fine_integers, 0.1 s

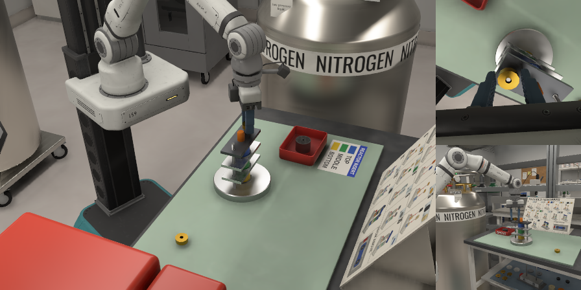R 668 14 169, -1 0 -100, 85 -53 -1, 36. Base. Camera 1519 -741 900, -65 50 -57, 64 77 -5
66750,1406,16867,-27417,-15292,148,3607,0,0,0

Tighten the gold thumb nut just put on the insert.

66776,1401,16838,-22831,-21404,125,3606,2,0,-7
